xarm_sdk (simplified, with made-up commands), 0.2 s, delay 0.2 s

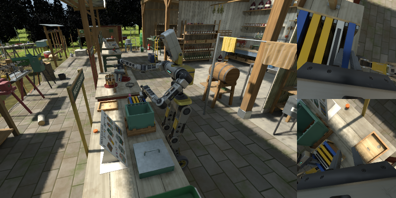R 588 -255 358, 24 43 -87, 86 -51 -1, 32. L 340 -156 147, 0 -56 -83, -100 0 0, 21. Base. Camera 657 1280 901, -22 -86 -46, -97 26 -1
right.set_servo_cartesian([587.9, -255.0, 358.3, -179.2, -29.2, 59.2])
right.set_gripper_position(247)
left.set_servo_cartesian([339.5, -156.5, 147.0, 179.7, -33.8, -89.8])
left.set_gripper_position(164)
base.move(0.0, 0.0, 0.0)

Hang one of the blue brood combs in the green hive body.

right.set_servo_cartesian([587.7, -255.0, 358.5, -179.2, -29.2, 59.2])
left.set_servo_cartesian([339.1, -156.8, 213.8, 179.8, -33.9, -89.9])
left.set_gripper_position(1)
base.move(-0.1, 0.0, 0.0)
